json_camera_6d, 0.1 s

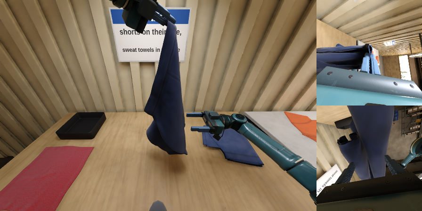R 153 74 491, -100 -1 3, -3 52 -85, 88. L 34 -243 306, 76 -1 65, 53 -56 -63, 3. Base. Head 0 32. Camera 1421, 0 -85 -53
{"right": {"position": [0.153, 0.074, 0.491], "rotation": [0.007, 0.853, 0.522, -0.028, 0.522, -0.852], "gripper": 0.088}, "left": {"position": [0.034, -0.243, 0.306], "rotation": [-0.375, -0.827, 0.419, 0.532, -0.563, -0.633], "gripper": 0.003}, "base": [0.000, 0.000, 0.000], "head": [-0.002, 0.561]}

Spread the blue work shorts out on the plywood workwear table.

{"right": {"position": [0.153, 0.074, 0.491], "rotation": [0.008, 0.853, 0.522, -0.028, 0.522, -0.852], "gripper": 0.088}, "left": {"position": [0.029, -0.255, 0.314], "rotation": [-0.402, -0.878, 0.259, 0.525, -0.453, -0.720], "gripper": 0.000}, "base": [0.000, 0.000, 0.000], "head": [-0.002, 0.561]}
